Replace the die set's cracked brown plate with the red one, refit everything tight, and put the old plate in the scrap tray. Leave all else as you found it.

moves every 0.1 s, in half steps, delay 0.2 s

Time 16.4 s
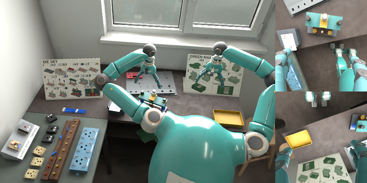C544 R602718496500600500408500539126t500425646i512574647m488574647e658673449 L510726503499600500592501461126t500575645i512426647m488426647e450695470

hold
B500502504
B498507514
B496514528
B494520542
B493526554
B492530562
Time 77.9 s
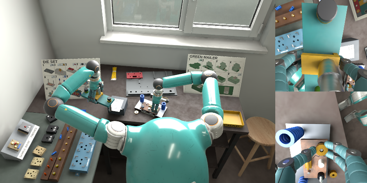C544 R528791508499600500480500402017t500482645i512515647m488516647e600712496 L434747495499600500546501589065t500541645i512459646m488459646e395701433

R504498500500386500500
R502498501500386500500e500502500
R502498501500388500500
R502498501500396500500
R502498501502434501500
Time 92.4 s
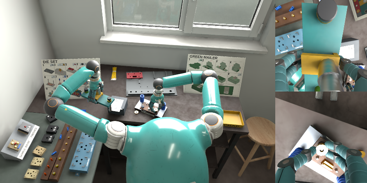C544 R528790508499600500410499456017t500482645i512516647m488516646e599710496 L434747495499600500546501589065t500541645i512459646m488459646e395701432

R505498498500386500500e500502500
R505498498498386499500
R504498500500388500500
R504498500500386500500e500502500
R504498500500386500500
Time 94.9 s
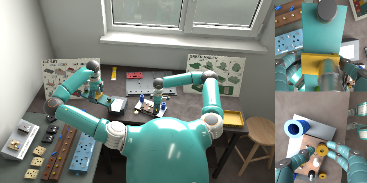C544 R529790508499600500470500405027t500478645i512521647m488522646e600711496 L434747495499600500546501589065t500541645i512459646m488459646e395701433

R502500496500612500500
R502500496500612500500t500499500e500496500
R501498498500612500500
R499498497500614500500e496492500
R499498497500614500500t500499500
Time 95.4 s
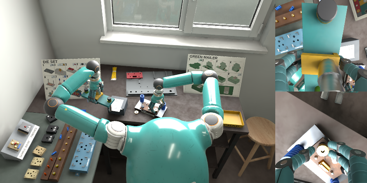C544 R529790508500600500402500479029t500477645i512523647m488523646e600710496 L434748495499600500546501589065t500541645i512459646m488459646e395701433

R499500497500614500500e494490499
R499500497500612500500
R499498497500614500500
R499500497500612500500e496494500
R498500499500612500500
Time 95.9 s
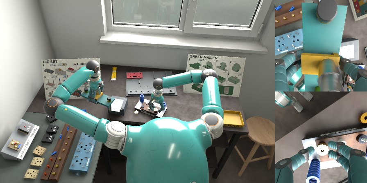C544 R528790507500600500433500574029t500476645i512523647m488523646e599708496 L434747495499600500546501589065t500541645i512459646m488459646e395701433

R497498501500614500500e494490499
R499498502500612500500
R499500502500612500500
R500502500500614500500e494490499
R500498500500614500500
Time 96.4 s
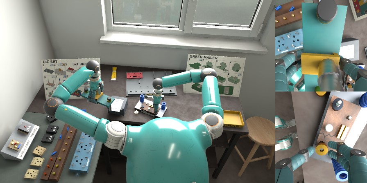C544 R528790508500600500529500596029t500476645i512523647m488523646e597707496 L434747495499600500546501589065t500541645i512459646m488459646e395701433

R500498500500612500500
R502500501501614498500
R504500502501606498500e496488498
R502498501500566500500
R500498500500524500500
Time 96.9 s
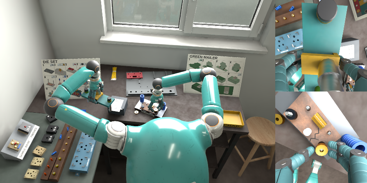C544 R528790508500600500597500524029t500476645i512523647m488523646e596704495 L434747495499600500546501589065t500541645i512459646m488459646e395701433

hold
hold
Rt500504500i500495500m500496500
R503500499500498500500
R503500499500492500500t500504500i500495500m500496500
R503500499500482500500t500499500i500495500m500495500
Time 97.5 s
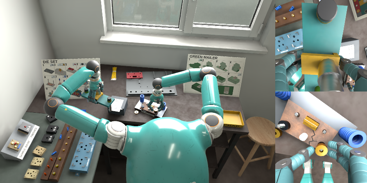C544 R528790508500600500599500514026t500478645i512521647m488521646e596704495 L434747495499600500546501589065t500541645i512459646m488459646e395701433

R501500498500450500500t500499500i500495500
R501500498499420502500i500494500m500495500
R501498498499400502500t500501500i500499500m500499500e504502500
R499498497501390503500t500507498i500495498m500496499
R500500496502386501500t500514496i500491496m500492497
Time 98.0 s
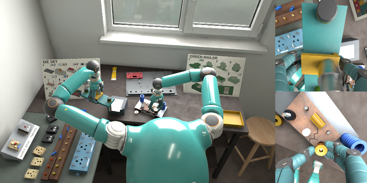C544 R528790508500600499578501563021t500478646i512515647m488516647e597705495 L434747495499600500546501589065t500541645i512459646m488459646e395701433

R500500496500388500500t500516494i500487494m500488495
R502498496500386500500t500512495i500489495m500489495e502506501
R502498496499386502500t500509496i500490496m500491496
R502498496499386502500t500511496i500489496m500490496e504504500
R502498496500388500500t500512495i500487495m500488496
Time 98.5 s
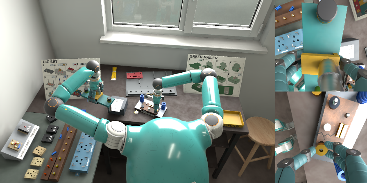C544 R528790508500600500495500600017t500481645i512515647m488516646e598707496 L434748495499600500546501589065t500541645i512459646m488459646e395701433

R503498497500388500500t500513495
R504498495500386500500m500487495e504504500
R504498495500386500500
R503498497500388500500
R505498498500386500500e504504500
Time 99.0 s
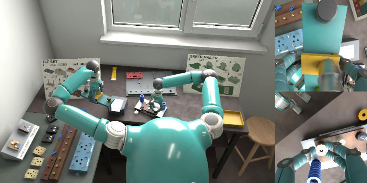C544 R528790508499600500411499546017t500481645i512515647m488516646e599709496 L434747495499600500546501589065t500541645i512459646m488459646e395701433

R505498498500386500500
R505498498500386500500
R505498498500386500500e500502500
R505498498501388498500
R504498500501388498500
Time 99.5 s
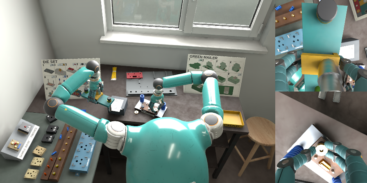C544 R528790508499600500422499438017t500481645i512515647m488516646e600711496 L434747495499600500546501589065t500541645i512459646m488459646e395701433

R504498500500388500500e500500500
R506498501500388500500
R504498500500388500500
R504498502500386500500
R504498502500388500500e500500500
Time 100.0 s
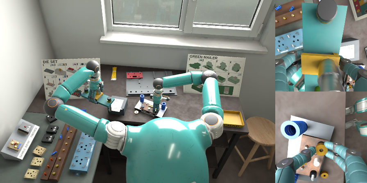C544 R528790508499600500504500400017t500481645i512515647m488516646e600712496 L434747495499600500546501589065t500541645i512459646m488459646e395701433

R504498502502386501500
R502498501502388501500
R502498501502396501500e500500500
R502498501500434500500
R502498501501474498500t500512496i500489496m500489496
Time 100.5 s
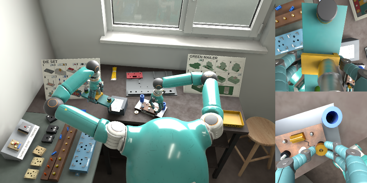C544 R528790508499600500588501452017t500481645i512515646m488516646e600713496 L434747495499600500546501589065t500541645i512459646m488459646e395701433

Rt500514494i500488495m500488495
hold
Rt500510496i500491497m500491497
R501498503500502500500t500503499i500497499m500497499
R501498503500512500500t500499500i500501500m500501500
R501498503502550501500t500498500i500502500m500502500
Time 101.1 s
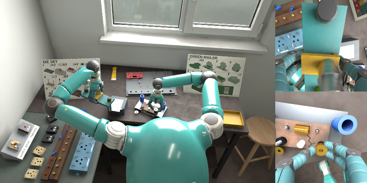C544 R528790508500600500596500471018t500480645i512515647m488516646e599713496 L434747495499600500546501589065t500541645i512459646m488459646e395701433

R502498501502588501500t500497500i500503500m500503500
R503500499500604500500t500496500i500504500m500503500e503492499
R503500499498606499500
R503498499500606500500t500501500i500505500m500502500
R503500497500606500500t500501500m500502500
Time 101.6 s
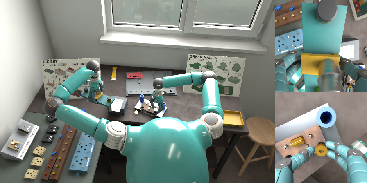C544 R528790509500600500551500414027t500476645i512519647m488521647e600712496 L434747495499600500546501589065t500541645i512459646m488459646e395701433

R503500497500608500500e498490499
R503500499500606500500
R501498498500604500500
R503500497498606499500t500499501
R503498497500606500500e498492499
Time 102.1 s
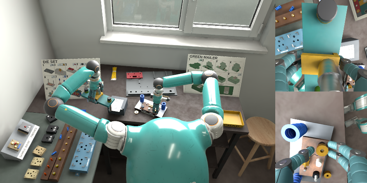C544 R529790508499600500458500409029t500477645i512523647m488522647e600711496 L434747495499600500546501589065t500541645i512459646m488459646e395701433

R502500496501606498500
R500498496501606498500
R499500497500606500500e496494500
R501498498500606500500
R501498498500606500500
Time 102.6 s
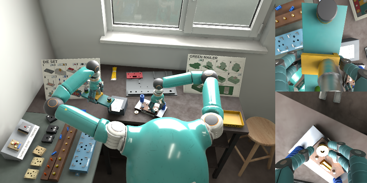C544 R529790508500600500401500484030t500476646i512523647m488523647e599710496 L434747495499600500546501589065t500541645i512459646m488459646e395701433

R499500497500606500500e498492499
R499500497500606500500
R499500497500606500500
R499500497500606500500e496494500
R498498499500606500500
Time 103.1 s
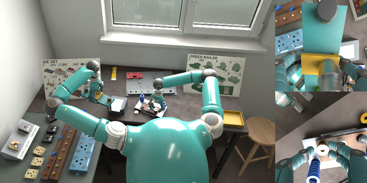C544 R529790507500600500432500573030t500476646i512523647m488523647e599708496 L434747495499600500546501589065t500541645i512459646m488459646e395701433

R498498499500606500500
R500498500500606500500e494492499
R499500502500606500500
R499500502501606498500
R500500500500598500500e494492499
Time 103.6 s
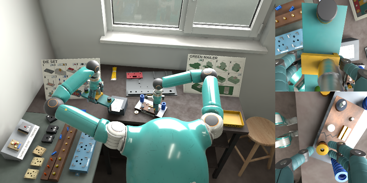C544 R528789508499600500522500598030t500476646i512523647m488523647e598706496 L434747495499600500546501589065t500541645i512459646m488459646e395701433

R500498500500562500500
R501498498500524500500
hold
hold
R502500501t500505500i500495500m500496500
